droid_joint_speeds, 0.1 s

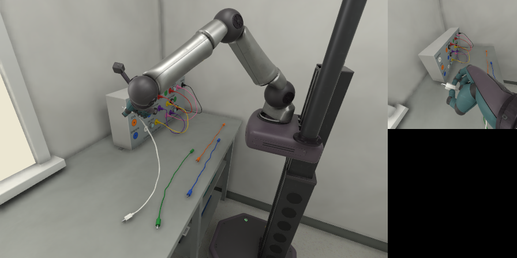R joints -40 48 24 73 110 -91 3, 548 343 1171, 71 1 -71, 1 -100 0, 2, tips 18 35 105, 19 59 107, 6 45 62, -10 43 55, -22 42 50. Torso joints 818. Base. Camera 74 862 1455, 34 -82 -45, -92 -40 4

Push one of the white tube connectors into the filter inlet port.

[0.38, -0.05, -0.18, 0.51, -0.05, 0.56, 0.09, 1.00, 0.000, 0.000, 0.000, 0.000, 0.000, 0.000, 0.000, 0.000, 0.000, 0.000, 0.000, 0.000, 0.000, 0.000, 0.000, 0.000, 0.000, 0.000, 0.00]
